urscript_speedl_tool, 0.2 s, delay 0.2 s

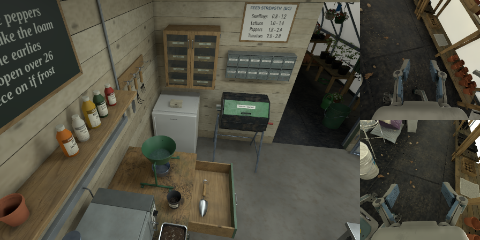R 2987 1425 10078, -1 55 -84, -95 -26 -15, 96. L 3297 1427 9933, -70 53 -48, -71 -45 53, 48. Base. Camera 2193, -1 60 80, 100 1 0

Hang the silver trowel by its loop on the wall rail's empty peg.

speedl(in_tool([0.000, 0.000, 0.003, 0.00, 0.00, 0.00]), a=5) # right
rq_move(0) # right
speedl(in_tool([0.001, -0.002, 0.002, 0.00, 0.00, 0.00]), a=5) # left
rq_move(128) # left
set_base([0.199, -0.207, 0.38])
